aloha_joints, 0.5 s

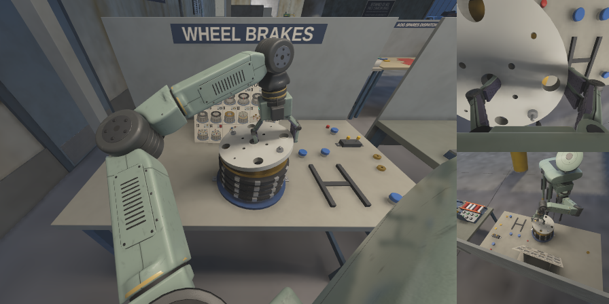R joints 1 108 69 94 65 98 -69, 499 -417 194, -11 -16 -98, -55 -81 20, 106. Torso joints 619. Base. Head -34 40. Camera 227 -48 508, 63 -43 -64, -56 -83 0
[0.022, 1.885, 1.206, 1.642, 1.138, 1.709, -1.202, 0.88, 0.619, 0.000, 0.000, 0.000, -0.599, 0.699]

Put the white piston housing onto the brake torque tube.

[0.077, 1.927, 1.259, 1.620, 1.153, 1.753, -1.216, 0.76, 0.619, 0.000, 0.000, 0.000, -0.598, 0.699]
